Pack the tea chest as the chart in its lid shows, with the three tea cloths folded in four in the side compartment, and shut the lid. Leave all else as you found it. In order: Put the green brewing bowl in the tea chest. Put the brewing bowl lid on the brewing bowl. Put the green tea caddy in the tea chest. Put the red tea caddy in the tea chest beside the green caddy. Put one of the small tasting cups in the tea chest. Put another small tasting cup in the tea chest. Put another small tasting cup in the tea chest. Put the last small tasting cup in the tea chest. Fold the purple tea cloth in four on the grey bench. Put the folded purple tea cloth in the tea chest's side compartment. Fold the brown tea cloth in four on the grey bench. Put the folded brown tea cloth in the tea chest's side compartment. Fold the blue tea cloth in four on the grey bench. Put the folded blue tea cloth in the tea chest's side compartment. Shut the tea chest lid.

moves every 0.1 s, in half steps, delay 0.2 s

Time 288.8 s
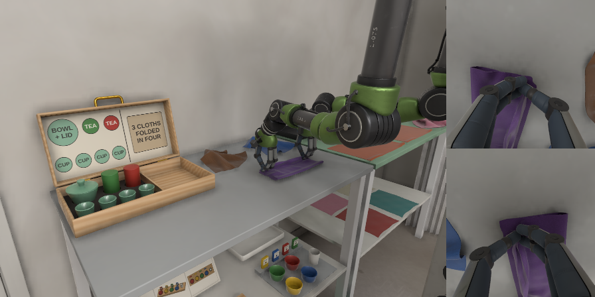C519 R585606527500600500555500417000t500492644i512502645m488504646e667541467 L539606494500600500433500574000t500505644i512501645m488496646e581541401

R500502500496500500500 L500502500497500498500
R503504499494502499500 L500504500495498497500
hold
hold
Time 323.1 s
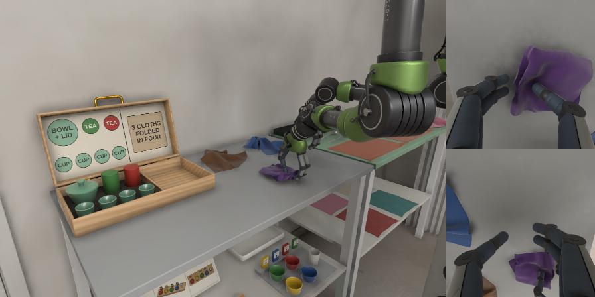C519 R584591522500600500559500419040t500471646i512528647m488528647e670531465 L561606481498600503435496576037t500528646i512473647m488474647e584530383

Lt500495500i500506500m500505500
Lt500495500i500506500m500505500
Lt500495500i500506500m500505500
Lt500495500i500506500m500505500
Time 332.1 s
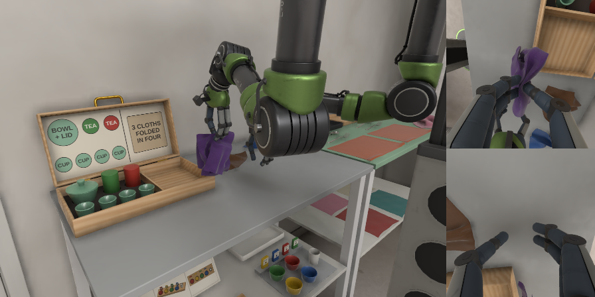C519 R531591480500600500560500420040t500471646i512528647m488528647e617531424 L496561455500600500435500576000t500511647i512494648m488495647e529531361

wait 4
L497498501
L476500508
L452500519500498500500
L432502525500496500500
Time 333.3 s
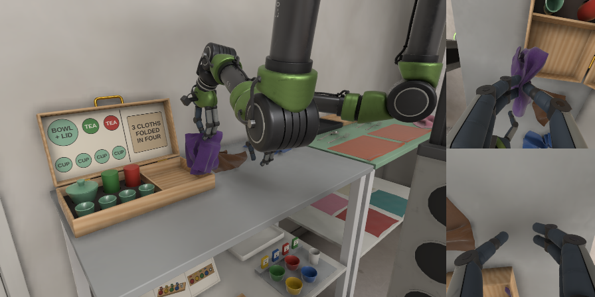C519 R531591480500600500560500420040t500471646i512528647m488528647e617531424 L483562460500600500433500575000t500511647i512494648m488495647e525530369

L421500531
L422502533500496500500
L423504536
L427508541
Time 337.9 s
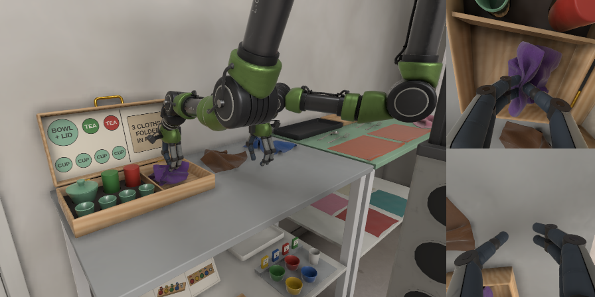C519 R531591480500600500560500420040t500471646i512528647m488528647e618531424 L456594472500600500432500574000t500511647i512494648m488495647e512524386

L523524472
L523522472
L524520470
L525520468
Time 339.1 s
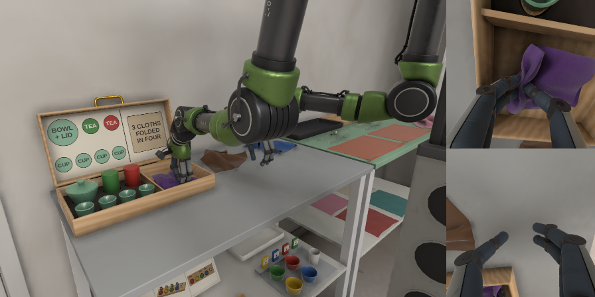C519 R531591480500600500560500420040t500471646i512528647m488528647e617531424 L465603461500600501433500575000t500511647i512494648m488495647e519529375

Lt500483490i500512492m500509494
Lt500502497i500494498m500492499
Lt500515499i500484498m500482500
Lt500519500i500480499m500479500
Li500482500m500483501
Lt500507500i500491500m500492500
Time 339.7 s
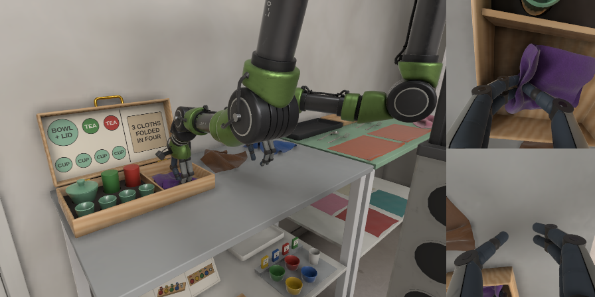C519 R531591480500600500560500420040t500471646i512528647m488528647e617531424 L465603461500600500433500575014t500517645i512486646m488485646e519529374

Li500494501
Lm500498500
Li500495501
Li500495501
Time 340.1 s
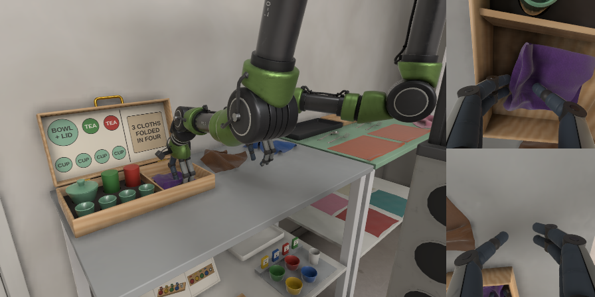C519 R531591480500600500560500420040t500471646i512528647m488528647e617531424 L464603461500600500433500575035t500528645i512476646m488474646e519529375

Li500494501m500498501
hold
Li500494501
Lm500498500
Li500493501
hold
hold
Li500493500
Lm500499500
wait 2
L503484495
L502468497i500492500
L502456497i500492501
L501450498499498502500m500501500
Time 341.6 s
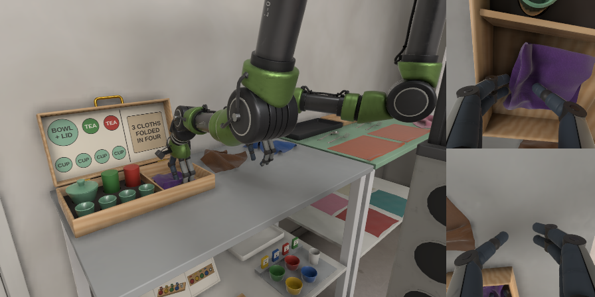C519 R531591480500600500560500420040t500471646i512528647m488528647e618531424 L464602461500600500433500575037t500528645i512474646m488473647e519529375

L500450500i500498501
L498450503i500504500
L498450503i500506499
L499452502
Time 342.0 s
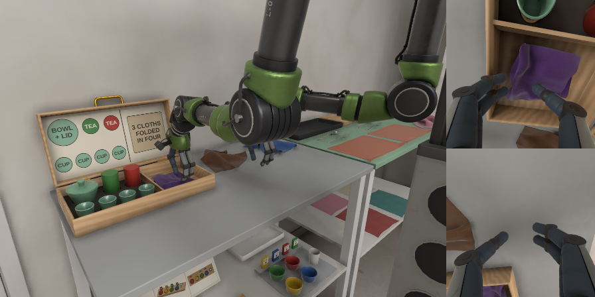C519 R531591480500600500560500420040t500471646i512528647m488528647e618531424 L464595461499600500433500574040t500528645i512467647m488473647e520529374

L500464500
hold
Li500501500
hold
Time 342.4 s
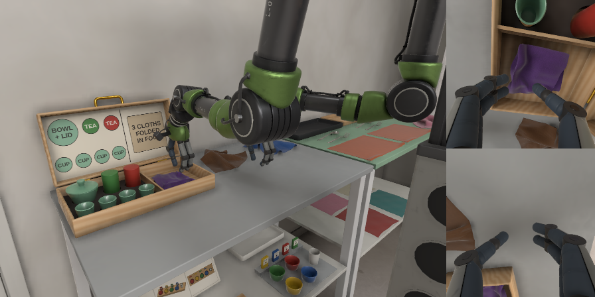C519 R531591480500600500560500420040t500471646i512528647m488528647e617531424 L464588461499600500433500574038t500528645i512473646m488474647e520529374

hold
hold
B500496500
B500485500
L504498500500498500500 B500470501
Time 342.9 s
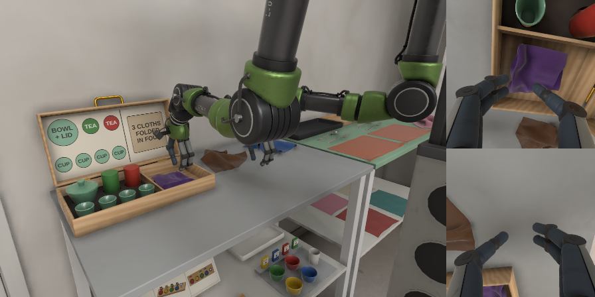C519 R531591480500600500560500420040t500471646i512528647m488528647e617531424 L464588461499600500433500574037t500528645i512473646m488474647e520529374

B500457501
B500449501
B501447501
L503498499 B501453501
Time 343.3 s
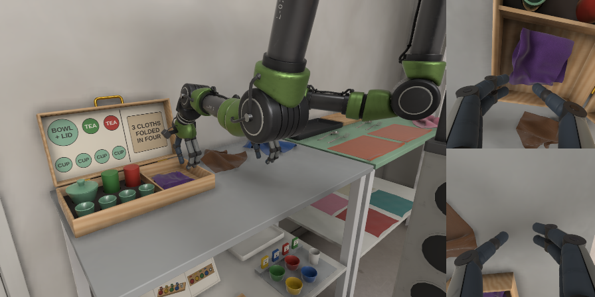C519 R541591488500600500560500420040t500471646i512528647m488528647e631531434 L474588469500600500432500573037t500528645i512473646m488474647e533529384

B500464501
B500479500
hold
hold
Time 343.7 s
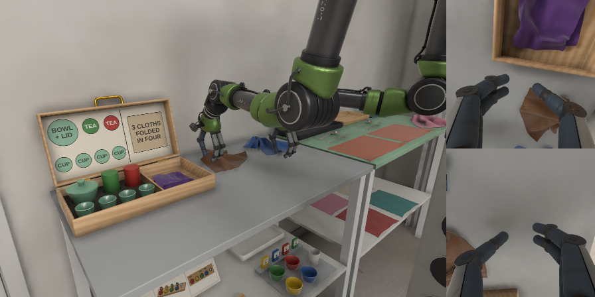C519 R556592501499600499560500420040t500471646i512528647m488528647e642531444 L489587482499600499432500573037t500528645i512473646m488474647e544529393

hold
hold
hold
hold
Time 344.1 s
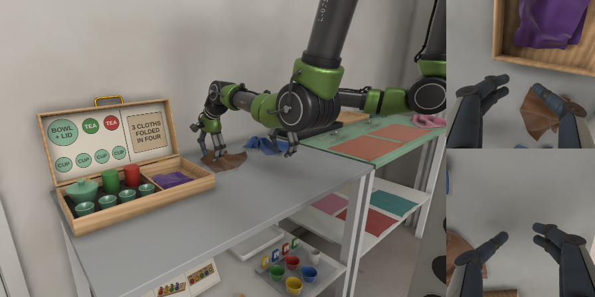C519 R555591500500600500560500420040t500471646i512528647m488528647e643531445 L488588481500600500432500573037t500528645i512473646m488474647e545529394

hold
hold
hold
R479492515498500499500t500503500i500497500m500497500 L501498510500504500500t500498500i500502500m500502500
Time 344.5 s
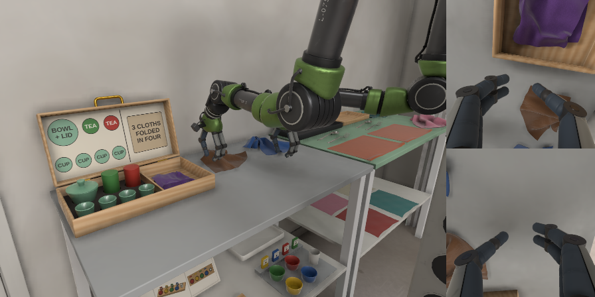C519 R557591501500600500560500420040t500471646i512528647m488528647e643531445 L490587482499600500432500573037t500528645i512473646m488474647e545529394

R460484536497500498500t500505499m500497499 L505496525500506500500t500497500m500503500
R446478555495500497500t500503500m500497500 L508494539498508499500t500498500m500502500
R440476564496500495500t500506498i500496499m500496499 L508494543498510499500t500496499i500503499m500504499
R437476564496500495500t500500501i500499500m500499500 L507494545499510497500t500500501i500501500m500499500
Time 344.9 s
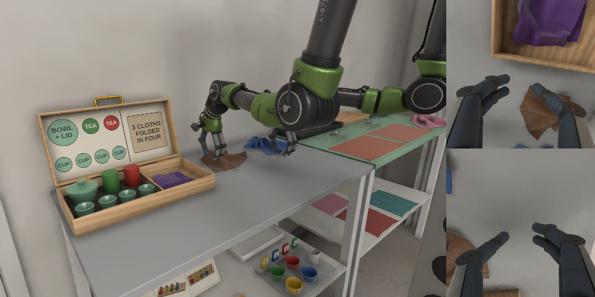C519 R554590502500600499560499420036t500473645i512526646m488526646e640531446 L489587483500600500433500574035t500527645i512475646m488475647e545528395

R437474562t500499500 L506492542499510497500m500499500
R438472560495502497500 L506492542501510498500i500499501
R438472560495502497500t500499500 L507492540500510500500
R438474560495500497500 L508492543500510500500
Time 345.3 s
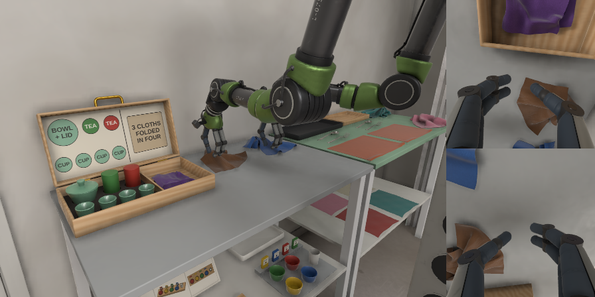C519 R544587513503600497560496420031t500476645i512524646m488524646e627529455 L490587490501600499437501578032t500525645i512476646m488476646e543527401

R437474562496500495500 L508494543498510499500
R437474562 L508492543498510499500
R439474558497500498500 L507494540499508497500
R457480541 L506494528501506498500
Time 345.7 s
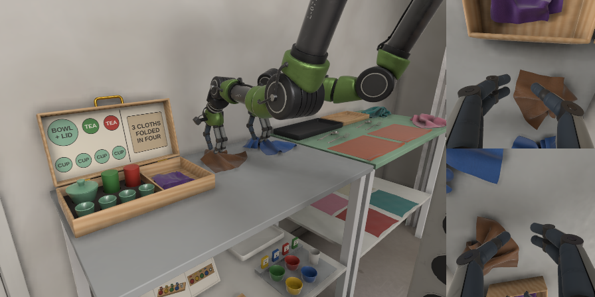C519 R534583523505600494560492420033t500474645i512524646m488524646e614524464 L491586497501600498441502581033t500526646i512475647m488475646e541525407

R477488521498500499500
hold
R500496500
hold
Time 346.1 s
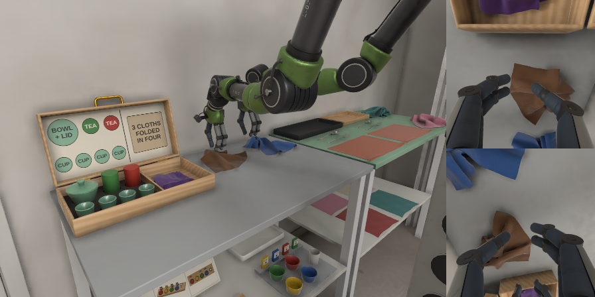C519 R526580530507599492560489420033t500474645i512524646m488524646e604519471 L492585503502600498445503583033t500526646i512475647m488475646e539523411

hold
hold
hold
R503500499 L502498501
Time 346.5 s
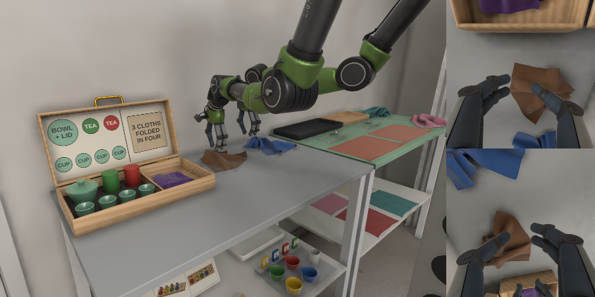C519 R525580530507599492560489420033t500474645i512524646m488524646e603518472 L492585502502600498445502583033t500526646i512475647m488475646e539523411

hold
hold
R503498499
hold
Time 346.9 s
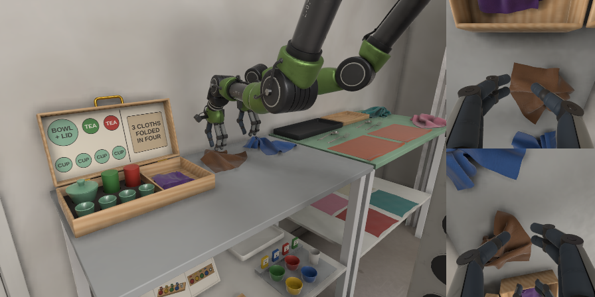C519 R525580531507599492560489420033t500474645i512524646m488524646e603518472 L492585503502600498445503583033t500526646i512475647m488475646e539523411

hold
R501504498 L501504498
R501516498e496516502 L501518498e497516505
R501534498e496534502 L501536498e497534505
R501548498e498550503 L501550498e497550505
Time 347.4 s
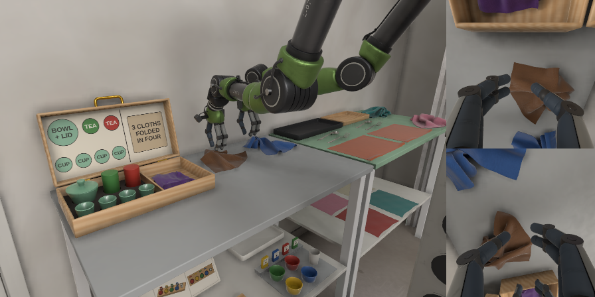C519 R526581531507599492560489420033t500474645i512524646m488524646e603519472 L492586503502600498445502583033t500526646i512475647m488475646e539523411

R501550498e498554503 L501550498e497554505
R501540498e498544503 L501540498e498542503
hold
hold
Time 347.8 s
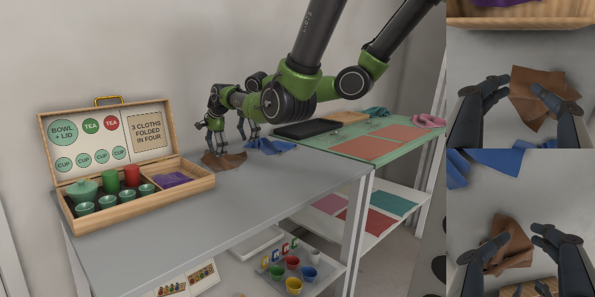C519 R525589531507599492560489420033t500474645i512524646m488524646e603527472 L492594503502600498445503583033t500526646i512475647m488475646e539531411

hold
hold
hold
hold
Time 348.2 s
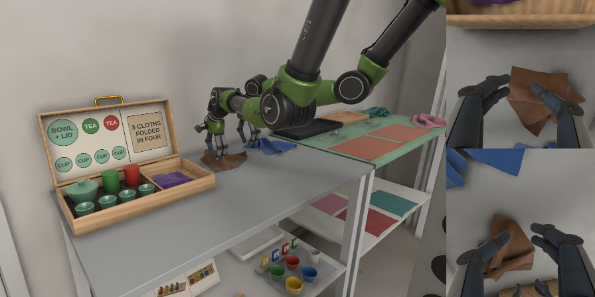C519 R526590531507599492560490420033t500474645i512524646m488524646e604528472 L492595503502600498445503583033t500526646i512475647m488475646e539533411

R491508503498500499500 L502506501
R481516504497498498500 L502514501
R471520505495498497500 L501520503
R469524504495498497500 L501522503499498502500
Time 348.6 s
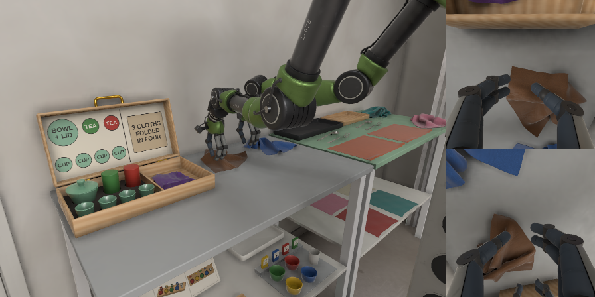C519 R525591531507599492560489420033t500474645i512524646m488524646e603528472 L492596503502600498445502583033t500526646i512475647m488475646e539533411

R466522504495498497500 L501522503
R469524504 L501524503
R472526503497498498500 L501522503
R475530503497498498500 L501522503
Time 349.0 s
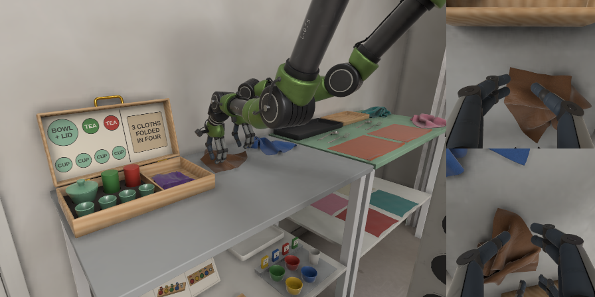C519 R520595532509599489560485422033t500474645i512524646m488524646e597523476 L492599504501600498444503583033t500526646i512475647m488475646e539532412

R482534503496498500500 L502522501
R488536500 L502524501500498500500
R497538498 L501524503
R501536498 L501520503
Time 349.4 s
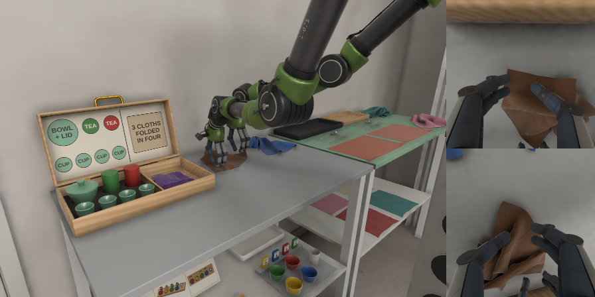C519 R515601533511598486561482423033t500474645i512524646m488524646e588515481 L492604504501600498444503583033t500526646i512475647m488475646e538531414

R504526498 L501514503
R504514498
hold
hold
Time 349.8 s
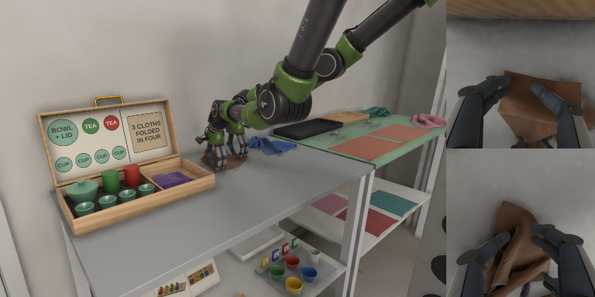C519 R515606533511598486561482423033t500474645i512524646m488524646e585511483 L492607505501600497443503582033t500526646i512475647m488475646e537530415

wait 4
R505496496
hold
hold
hold
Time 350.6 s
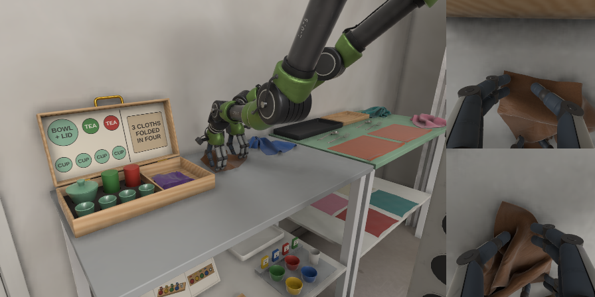C519 R515606533510598486561483423033t500474645i512524646m488524646e585511483 L492607505501600498443503582033t500526646i512475647m488475646e537530415

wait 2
R504498498
R504500498 L502500497
R504502498 L504502498
R504504498
R505504496
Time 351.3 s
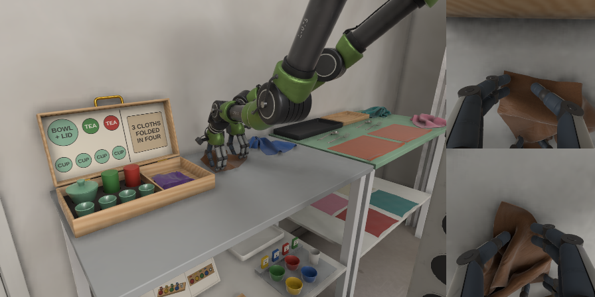C519 R515606533510598486561483423033t500474645i512524646m488524646e586512483 L492607505501600498443503582033t500526646i512475647m488475646e537530415

R505504496 L501500498t500500499
L501502498
hold
Rt500498501
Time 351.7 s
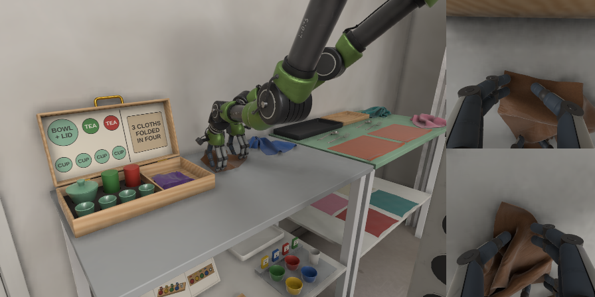C519 R515607533510599486561483423032t500476645i512524646m488524646e585511483 L492607505501600498443503582033t500526646i512475647m488475646e537530415

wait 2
R513502499t500497501 L501502498
R523502505 Lt500500501
R535502513
R542502515t500497501
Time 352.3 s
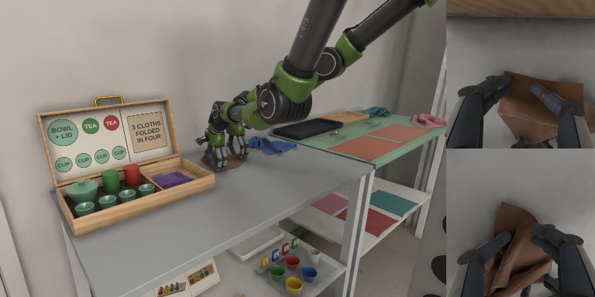C519 R515607533510599487561483423031t500476645i512524646m488524646e585511483 L492608505501600498443502582033t500526645i512475647m488475646e537530415

R547502516
R550502515t500497501
R550502511
R552502507
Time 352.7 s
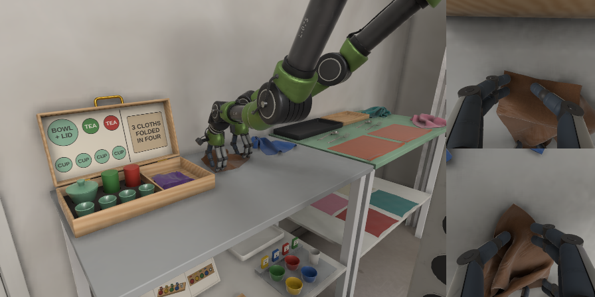C519 R521606536510599486561483423033t500474645i512524646m488524646e592518482 L492607505501600498443502582032t500525645i512475647m488475646e537530415

R553502506t500498501
R551502502 L502504497t500501500
R549502498t500499501 Lt500502500
R545502496
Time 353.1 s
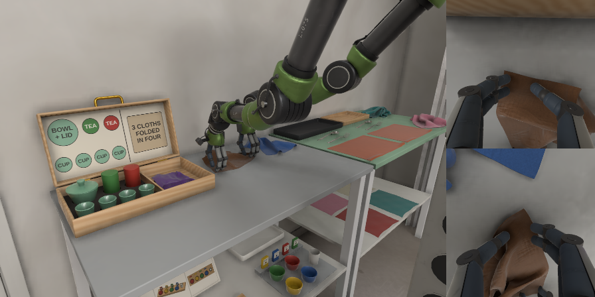C519 R528606537510599487561483423034t500473646i512524646m488524646e599523479 L492607505501600498443502582032t500525645i512475647m488475646e537530415

R539502494 L501502498t500502501
R532500494t500501500
R524502496 L501502498
R515502498
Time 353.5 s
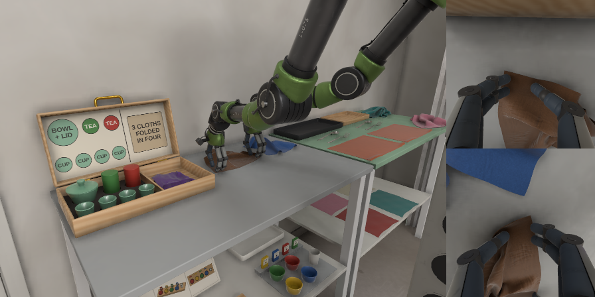C519 R534606537510599487561484423035t500473646i512524646m488524646e604526477 L492608505501600498443502582033t500525645i512475647m488475646e537530415

Rt500501499
L502504497
Rt500501499
Lt500503501
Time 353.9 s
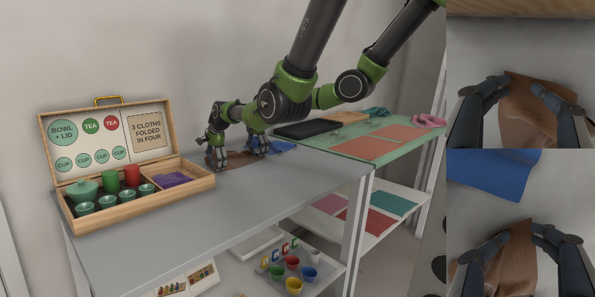C519 R537606537510599486561483423033t500474646i512524646m488524646e606528476 L492607505501600498443502582032t500525645i512475647m488475646e537530416

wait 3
R501500498505500503500
R501500498510500506500
R501502498513498509500
R500502500515498510500 Lt500504501
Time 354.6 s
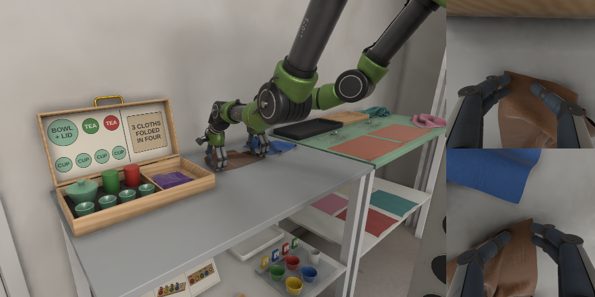C519 R537607537510599487561483423032t500475645i512524646m488524646e606528476 L492607505501600498443502582032t500525646i512475647m488475646e537530415

R500502500515498510500
R500502500512500510500
R499502497509500508500
hold
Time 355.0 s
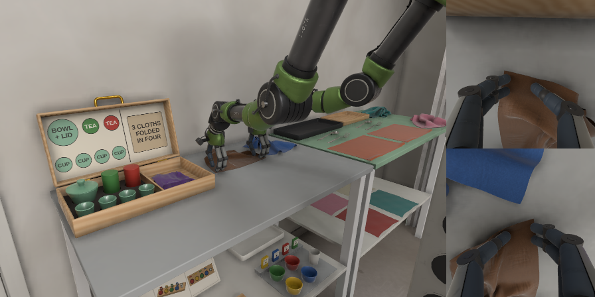C519 R537607537505600495562493422032t500475645i512524646m488524646e610531471 L492607505501600498443502582033t500525646i512475647m488475646e537530415

hold
Lt500503500
hold
hold
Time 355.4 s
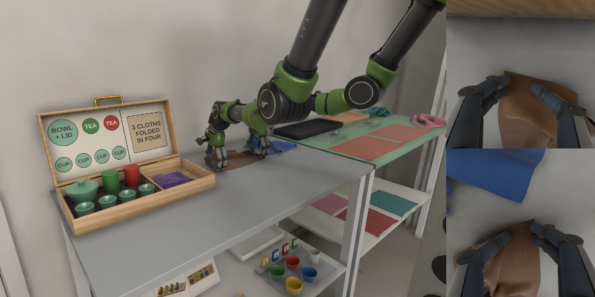C519 R536607537502600498563497422032t500475645i512524646m488524646e612532470 L492607505501600498443502582033t500525646i512475647m488475646e537530415

hold
Lt500503501
R500498500
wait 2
R500502500
R501504498 Li500501499
R501506498 L501504498
R501508498
Rt500499501 Li500499500
